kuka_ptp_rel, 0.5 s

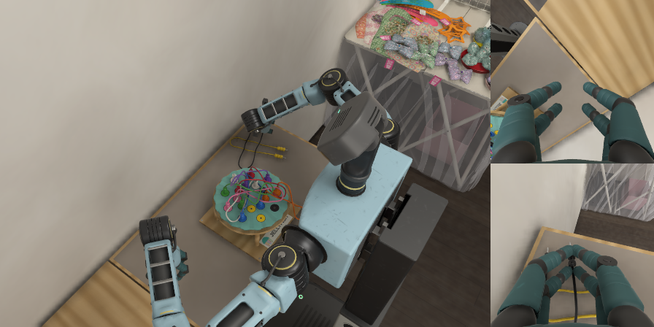R joints 80 41 -114 81 -129 82 39, 542 -384 69, 18 -63 -76, -96 -26 0, 0, tips 19 -4 131, 19 5 133, -19 9 133, -19 -7 133. L joints 76 88 -74 128 -89 92 87, 363 337 230, 0 0 -100, 68 73 0, 30, tips 18 23 131, 19 -23 131, -19 -23 131, -19 23 131. Torso joints 754. Base. Camera -99 628 1360, 36 -50 -79, -81 -59 0

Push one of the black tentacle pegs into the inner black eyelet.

R: PTP_REL {A1 2.94, A2 4.75, A3 0.66, A4 5.20, A5 0.52, A6 -2.23, A7 -6.36}
R: GRIP(0.1)
L: PTP_REL {A1 -0.02, A2 -0.12, A3 -0.02, A4 -0.18, A5 -0.03, A6 0.00, A7 -0.07}
